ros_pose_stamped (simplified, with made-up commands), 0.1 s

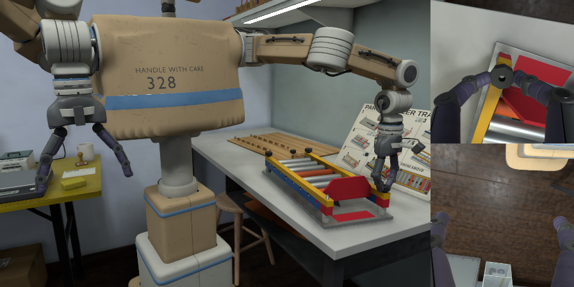R 270 -277 245, 0 0 -100, 0 100 0, 126, tips 0 -74 146, 0 74 147. L 383 471 98, 1 0 -100, 5 -100 0, 23, tips 0 20 145, 0 -20 146. Base. Camera 825 -316 428, -85 47 -24, 49 87 -3
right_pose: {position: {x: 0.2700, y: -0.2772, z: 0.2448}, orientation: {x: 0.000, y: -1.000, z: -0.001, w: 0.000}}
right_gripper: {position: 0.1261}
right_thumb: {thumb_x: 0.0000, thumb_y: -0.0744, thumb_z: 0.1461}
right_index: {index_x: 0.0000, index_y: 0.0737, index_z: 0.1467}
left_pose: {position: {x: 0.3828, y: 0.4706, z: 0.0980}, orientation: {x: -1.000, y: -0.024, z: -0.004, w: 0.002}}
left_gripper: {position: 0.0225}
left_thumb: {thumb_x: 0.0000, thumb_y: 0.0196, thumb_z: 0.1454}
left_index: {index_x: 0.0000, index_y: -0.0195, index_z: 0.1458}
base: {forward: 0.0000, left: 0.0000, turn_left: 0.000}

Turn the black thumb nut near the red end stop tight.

right_pose: {position: {x: 0.2698, y: -0.2773, z: 0.2449}, orientation: {x: 0.000, y: -1.000, z: -0.001, w: 0.000}}
right_index: {index_x: 0.0000, index_y: 0.0736, index_z: 0.1468}
left_pose: {position: {x: 0.3827, y: 0.4715, z: 0.0988}, orientation: {x: -0.978, y: 0.207, z: -0.006, w: -0.001}}
left_gripper: {position: 0.0083}
left_thumb: {thumb_x: 0.0000, thumb_y: -0.0042, thumb_z: 0.1342}
left_index: {index_x: 0.0000, index_y: 0.0160, index_z: 0.1273}
